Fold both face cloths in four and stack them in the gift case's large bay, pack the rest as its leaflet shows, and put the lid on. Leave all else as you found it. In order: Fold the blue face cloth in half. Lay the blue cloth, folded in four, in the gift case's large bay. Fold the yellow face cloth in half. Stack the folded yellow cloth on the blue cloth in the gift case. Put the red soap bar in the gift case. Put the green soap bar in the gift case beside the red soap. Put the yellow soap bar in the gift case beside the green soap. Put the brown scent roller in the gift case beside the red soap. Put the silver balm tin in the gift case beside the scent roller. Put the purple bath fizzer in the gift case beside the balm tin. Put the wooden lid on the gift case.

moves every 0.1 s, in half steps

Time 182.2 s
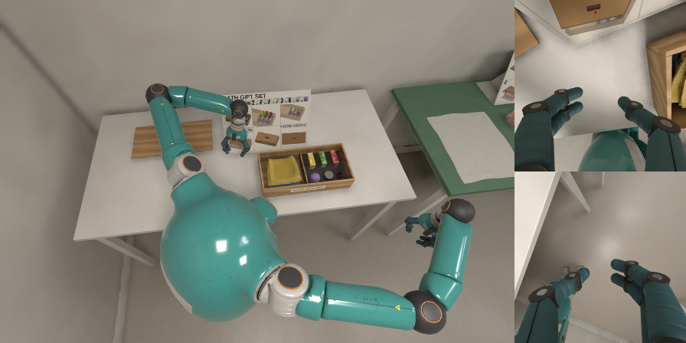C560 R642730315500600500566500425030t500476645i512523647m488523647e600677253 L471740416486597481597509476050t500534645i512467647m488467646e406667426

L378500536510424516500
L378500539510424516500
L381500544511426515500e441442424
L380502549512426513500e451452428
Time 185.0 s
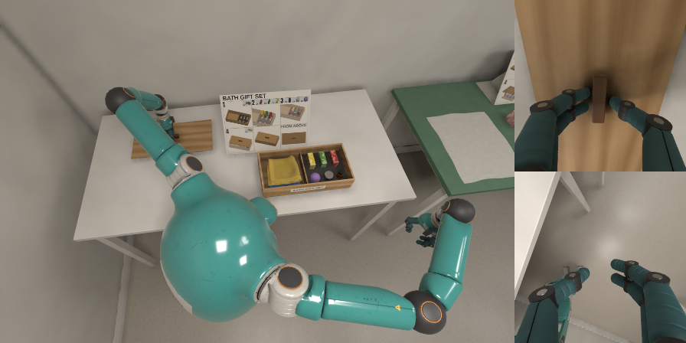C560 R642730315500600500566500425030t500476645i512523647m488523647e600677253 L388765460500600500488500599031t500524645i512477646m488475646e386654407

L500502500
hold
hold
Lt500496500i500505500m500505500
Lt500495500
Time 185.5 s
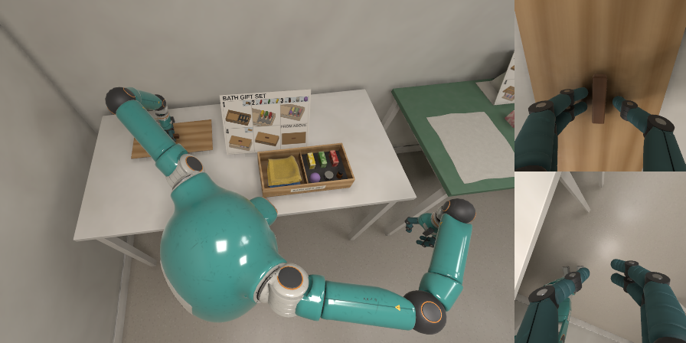C560 R642730315500600500566500425030t500476645i512523647m488523647e600677253 L388765460500600500488500599033t500526645i512476647m488475647e387654407

Li500505500m500506500
Lt500495500i500505500m500505500
Lt500495500i500505500m500505500
Li500505500m500505500
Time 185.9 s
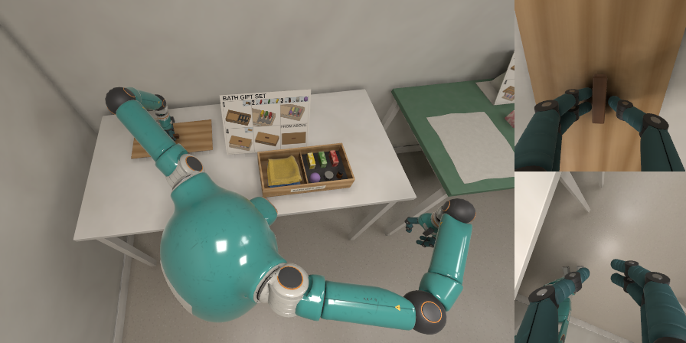C560 R642730315500600500566500425030t500476645i512523647m488523647e600677253 L388765460500600500488500599021t500520645i512481647m488481647e387654407

Lt500495500i500506500m500506500
Lt500495500i500501500m500506500
Lm500501499
Lt500495498i500506498m500505498
Lt500483492i500516494m500515494
Lt500473484i500525488m500524489
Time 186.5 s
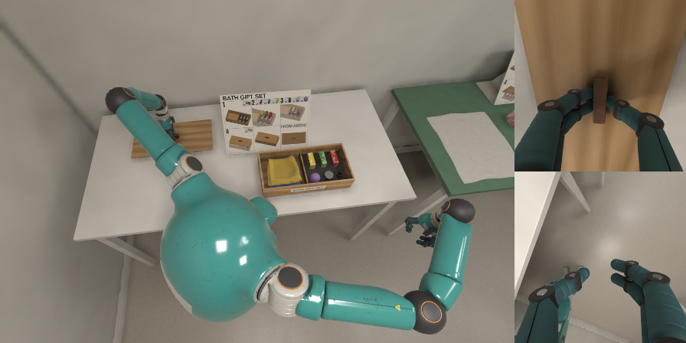C560 R642730315500600500566500425030t500476645i512523647m488523647e600677253 L388765460500600500488500599013t500515645i512485647m488485646e387654407

Lt500470482i500526487m500526487
Lt500470482i500526488
Lm500525488
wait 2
L500492500
L501482498
L501464493
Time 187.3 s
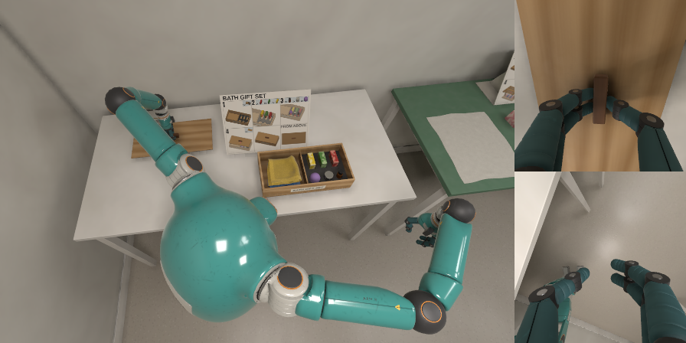C560 R642730315500600500566500425030t500476645i512523647m488523647e600677253 L388764460500600500488500599011t500514644i512486647m488486646e386653407

L502450483
L504434469e480462447
L506426454e479456436
L508426448e483454432
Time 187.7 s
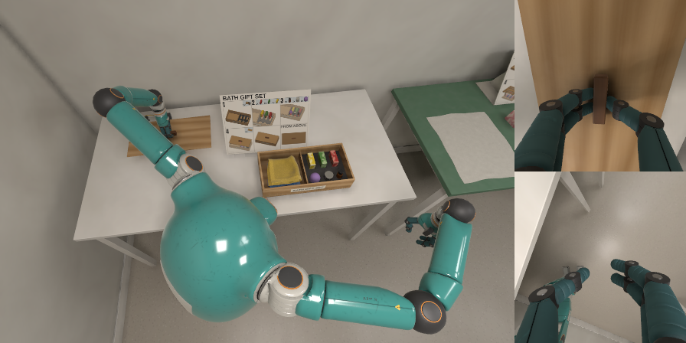C560 R642730315500600500566500425030t500476645i512523647m488523647e600677253 L389751454500600501488499599011t500514644i512486647m488486646e383645396

L505434449
L505450461
L504466474
L502484489
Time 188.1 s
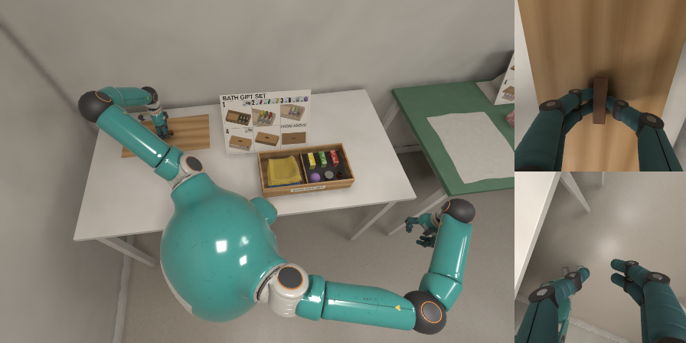C560 R642730315500600500566500425030t500476645i512523647m488523647e600677253 L390741445500600501489499599011t500514644i512486647m488486646e381638385

hold
hold
hold
B498497500
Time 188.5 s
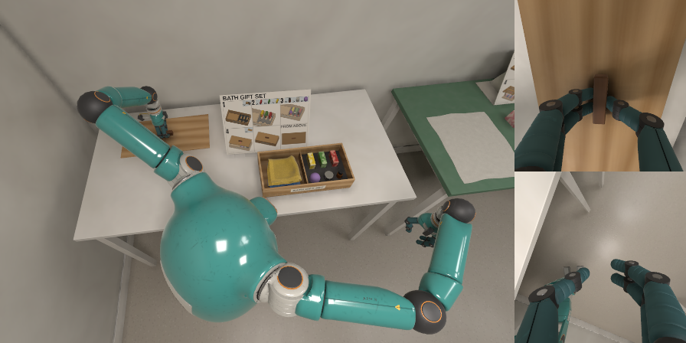C560 R642730315500600500566500425030t500476645i512523647m488523647e600677253 L390740445500600500488500599011t500514644i512486647m488486646e381638385

B496491500
B493485500
B490479500
B488474500
